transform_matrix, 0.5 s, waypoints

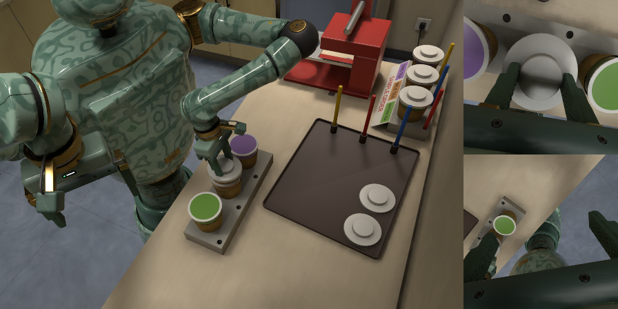R 393 -278 471, 0 0 -100, -39 -92 0, 110. L 311 57 163, 17 5 -98, 27 -96 0, 51. Base. Camera 794 -328 936, -49 42 -77, 74 66 -11
right matrix: 0.920 -0.392 -0.004 0.393 -0.392 -0.920 -0.003 -0.278 -0.002 0.005 -1.000 0.471; gripper: 0.110
left matrix: 0.947 0.269 0.174 0.311 0.264 -0.963 0.050 0.057 0.181 -0.001 -0.984 0.163; gripper: 0.051
base: 0.000 0.000 0.000

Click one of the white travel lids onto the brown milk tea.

right matrix: 0.920 -0.392 -0.004 0.393 -0.392 -0.920 -0.003 -0.277 -0.002 0.004 -1.000 0.471
left matrix: 0.948 0.269 0.172 0.313 0.264 -0.963 0.052 0.053 0.179 -0.004 -0.984 0.143; gripper: 0.064
